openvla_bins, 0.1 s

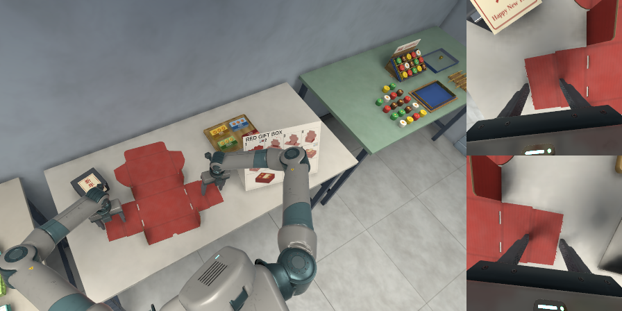R -106 171 1595, -18 56 81, 90 -24 36, 81. L -537 302 1443, -7 53 84, 91 -31 27, 80. Base. Camera 1438, 12 -55 -83

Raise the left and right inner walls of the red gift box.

128 128 128 128 129 127 160 129 128 128 127 127 129 159 128 128 128
